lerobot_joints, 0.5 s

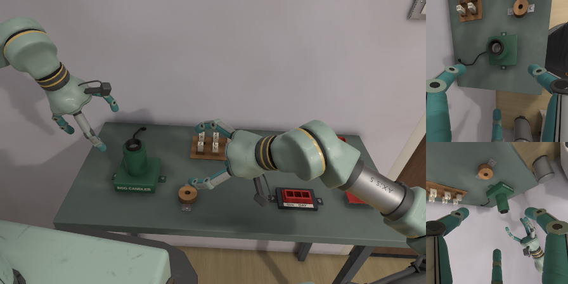R joints 72 65 -56 139 -110 62 130, 416 -125 206, 39 72 -57, -46 69 56, 110, tips 0 -63 147, 55 31 147, -54 31 147. L joints 114 47 -98 118 -109 90 -99, 477 165 194, 27 -19 -94, -80 -59 -11, 119, tips 0 68 146, 59 -34 147, -58 -34 147. Torso joints 271. Camera -43 -192 641, 76 10 -64, 16 -99 4
{"right_j1.pos": 71.5, "right_j2.pos": 65.4, "right_j3.pos": -55.9, "right_j4.pos": 138.9, "right_j5.pos": -110.2, "right_j6.pos": 61.6, "right_j7.pos": 129.5, "right_grip.pos": 77, "right_thumb_x.pos": 0.0, "right_thumb_y.pos": -62.9, "right_thumb_z.pos": 146.8, "right_index_x.pos": 54.6, "right_index_y.pos": 31.0, "right_index_z.pos": 147.0, "right_middle_x.pos": -54.2, "right_middle_y.pos": 31.4, "right_middle_z.pos": 146.7, "left_j1.pos": 114.3, "left_j2.pos": 46.7, "left_j3.pos": -97.8, "left_j4.pos": 118.4, "left_j5.pos": -108.8, "left_j6.pos": 89.8, "left_j7.pos": -99.2, "left_grip.pos": 84, "left_thumb_x.pos": 0.0, "left_thumb_y.pos": 67.8, "left_thumb_z.pos": 146.3, "left_index_x.pos": 58.7, "left_index_y.pos": -34.3, "left_index_z.pos": 146.6, "left_middle_x.pos": -58.4, "left_middle_y.pos": -33.6, "left_middle_z.pos": 146.6, "t1.pos": 271.4}

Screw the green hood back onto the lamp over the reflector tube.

{"right_j1.pos": 71.5, "right_j2.pos": 65.4, "right_j3.pos": -55.9, "right_j4.pos": 138.9, "right_j5.pos": -110.2, "right_j6.pos": 61.7, "right_j7.pos": 129.5, "right_grip.pos": 77, "right_thumb_x.pos": 0.0, "right_thumb_y.pos": -63.1, "right_thumb_z.pos": 146.8, "right_index_x.pos": 55.0, "right_index_y.pos": 31.2, "right_index_z.pos": 146.9, "right_middle_x.pos": -54.4, "right_middle_y.pos": 31.0, "right_middle_z.pos": 146.5, "left_j1.pos": 109.3, "left_j2.pos": 75.7, "left_j3.pos": -92.4, "left_j4.pos": 134.9, "left_j5.pos": -112.9, "left_j6.pos": 71.7, "left_j7.pos": -101.0, "left_grip.pos": 84, "left_thumb_x.pos": 0.0, "left_thumb_y.pos": 68.0, "left_thumb_z.pos": 146.2, "left_index_x.pos": 59.1, "left_index_y.pos": -34.4, "left_index_z.pos": 146.6, "left_middle_x.pos": -58.6, "left_middle_y.pos": -33.9, "left_middle_z.pos": 146.5, "t1.pos": 271.5}
